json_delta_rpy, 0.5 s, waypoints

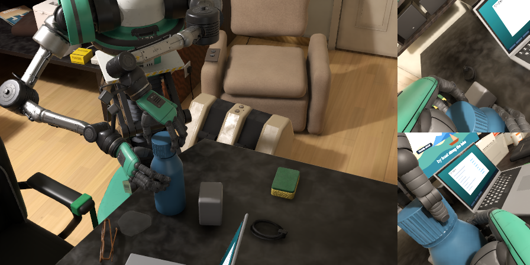R 582 -94 136, 31 88 -35, 94 -33 1, 78, tips 15 3 124, 21 96 126, 4 96 125, -13 95 122, -28 92 108. L 589 -98 226, -1 1 -100, -72 -69 0, 55, tips 15 -12 125, 21 -80 126, 4 -83 125, -13 -77 122, -28 -77 109. Camera 1552 -342 979, -76 27 -59, 36 93 -3

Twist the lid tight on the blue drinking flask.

{"right": {"position": {"x": 0.0, "y": -0.1, "z": -0.4}, "grip": 0.66, "thumb": {"thumb_x": 0.8, "thumb_y": 39.4, "thumb_z": -5.1}, "index": {"index_x": 0.0, "index_y": -21.1, "index_z": 1.2}, "middle": {"middle_x": 0.6, "middle_y": -13.9, "middle_z": -1.1}, "ring": {"ring_x": 0.3, "ring_y": -6.2, "ring_z": -0.1}, "little": {"little_x": 0.0, "little_y": 0.0, "little_z": 0.2}}, "left": {"position": {"x": 0.4, "y": -0.1, "z": -3.0}, "grip": 0.37, "thumb": {"thumb_x": 2.8, "thumb_y": -41.2, "thumb_z": -11.2}, "index": {"index_x": -1.2, "index_y": 23.6, "index_z": -4.4}, "middle": {"middle_x": 0.7, "middle_y": 15.3, "middle_z": -1.9}, "ring": {"ring_x": -0.1, "ring_y": 6.0, "ring_z": -1.0}, "little": {"little_x": 0.0, "little_y": 1.9, "little_z": 0.0}}}
